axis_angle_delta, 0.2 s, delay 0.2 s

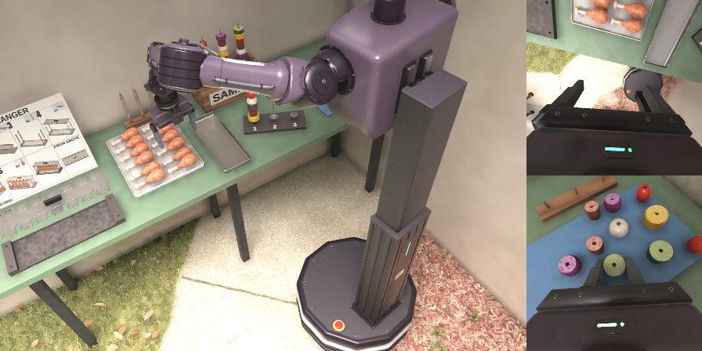R 469 -426 27, 57 -41 -71, -58 -81 0, 40. L 452 430 293, 0 0 -100, 0 -100 0, 110. Base. Camera -533 803 1245, 54 -37 -76, -63 -77 -7

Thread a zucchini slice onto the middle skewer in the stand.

right position: 0.0 0.0 0.3; rotation: 0.82 -0.55 0.16 0.1; gripper: 3.1
left position: 0.0 0.0 0.0
base: 0.0 0.0 0.0
